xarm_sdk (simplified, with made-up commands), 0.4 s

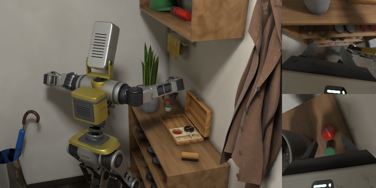R 657 -149 83, 45 30 -84, 56 -83 0, 77. L 359 142 95, 34 -55 -76, -88 -48 -4, 75. Base. Camera -1249 -1000 1054, 79 45 -41, 49 -87 -1
right.set_servo_cartesian([656.7, -149.0, 83.4, 179.9, -32.7, 34.4])
right.set_gripper_position(595)
left.set_servo_cartesian([358.9, 142.0, 95.2, -177.2, -40.0, -63.0])
left.set_gripper_position(582)
base.move(0.0, 0.0, 0.0)

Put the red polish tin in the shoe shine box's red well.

right.set_servo_cartesian([686.3, -127.0, 64.1, 180.0, -32.6, 38.7])
left.set_servo_cartesian([358.8, 141.9, 95.2, -177.3, -40.0, -62.9])
